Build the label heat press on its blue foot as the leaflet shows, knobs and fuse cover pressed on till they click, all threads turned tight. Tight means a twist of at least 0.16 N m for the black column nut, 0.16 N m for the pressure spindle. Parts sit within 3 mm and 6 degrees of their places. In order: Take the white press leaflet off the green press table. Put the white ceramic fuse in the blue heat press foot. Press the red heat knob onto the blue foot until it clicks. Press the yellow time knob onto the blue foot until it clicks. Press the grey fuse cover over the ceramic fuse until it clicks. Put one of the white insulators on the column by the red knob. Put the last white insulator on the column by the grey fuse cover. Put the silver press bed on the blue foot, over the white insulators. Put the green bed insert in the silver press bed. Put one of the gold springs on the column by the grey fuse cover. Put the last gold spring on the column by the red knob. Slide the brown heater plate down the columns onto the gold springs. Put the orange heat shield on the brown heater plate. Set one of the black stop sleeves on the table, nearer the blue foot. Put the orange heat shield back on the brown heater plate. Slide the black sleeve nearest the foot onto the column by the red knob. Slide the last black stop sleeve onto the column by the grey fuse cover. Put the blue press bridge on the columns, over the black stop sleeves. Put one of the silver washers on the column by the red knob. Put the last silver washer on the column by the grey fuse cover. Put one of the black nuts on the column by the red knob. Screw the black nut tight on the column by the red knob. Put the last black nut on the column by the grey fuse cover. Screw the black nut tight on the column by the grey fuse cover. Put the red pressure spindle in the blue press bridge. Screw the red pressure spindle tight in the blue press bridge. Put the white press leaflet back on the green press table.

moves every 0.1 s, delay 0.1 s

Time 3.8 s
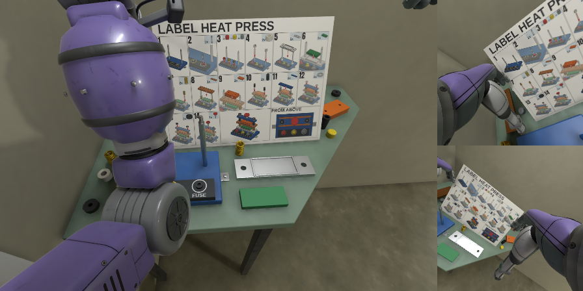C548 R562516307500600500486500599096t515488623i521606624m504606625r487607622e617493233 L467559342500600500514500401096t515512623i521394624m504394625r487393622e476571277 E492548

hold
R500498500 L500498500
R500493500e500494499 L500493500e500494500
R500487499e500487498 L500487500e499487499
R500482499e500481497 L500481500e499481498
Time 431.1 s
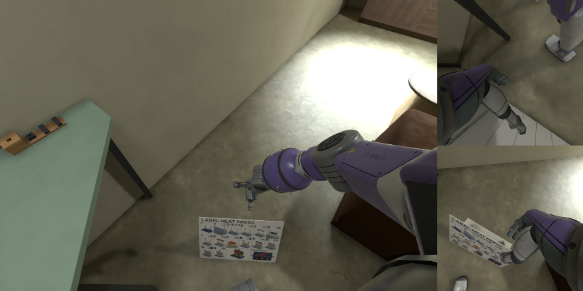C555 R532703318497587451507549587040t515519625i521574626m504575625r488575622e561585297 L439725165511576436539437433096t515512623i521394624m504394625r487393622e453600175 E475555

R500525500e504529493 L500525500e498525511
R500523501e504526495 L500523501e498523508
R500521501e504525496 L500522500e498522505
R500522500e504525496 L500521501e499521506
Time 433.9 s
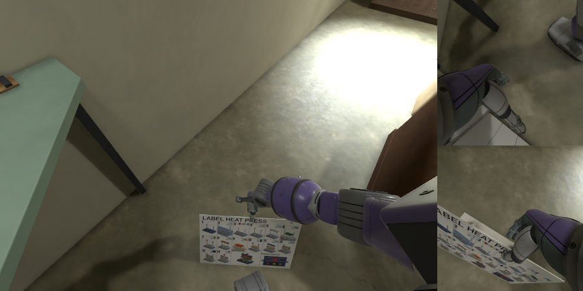C555 R532708306497588452505548588035t515522624i521571626m504573625r488573622e566596274 L443725157510577436539438432096t515512623i521394624m504394625r487393622e455600175 E475555

R500516491
R499514492m500499500
hold
hold
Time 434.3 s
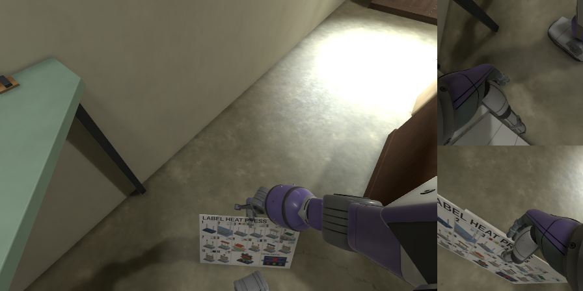C555 R532713303497588452505548587035t515522624i521571625m504572625r488572622e561597272 L443725157510577436539438432096t515512623i521394624m504394625r487393622e455600175 E475555

hold
hold
Rt500504500i500496500m500496500r500495500
hold
Rt500504500i500496500m500496500r500495500
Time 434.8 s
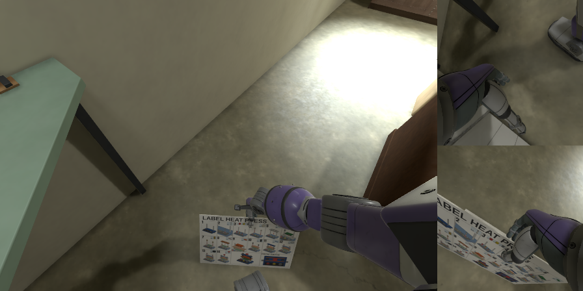C555 R532713303497588452505548588029t515525624i521568625m504568625r488569622e561598272 L443725157510577436539438432096t515512623i521394624m504394625r487393622e455600175 E475555

Rt500504500i500495500m500496500r500495500
Rm500496500r500495500
Rt500503500i500495500m500496500r500495500
Rt500504500i500495500m500495500r500495500
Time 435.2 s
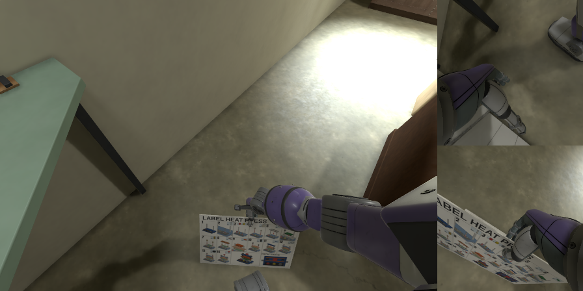C555 R532713303497588452505548588020t515528624i521563625m504564625r488563622e561598272 L443725157510577436539438432096t515512623i521394624m504394625r487393622e455600175 E475555

Ri500495500m500496500r500495500
Rt500504500i500495500m500495500r500494500
Rt500504500i500495500m500495500r500494500
Rt500504500i500495500m500495500r500494500
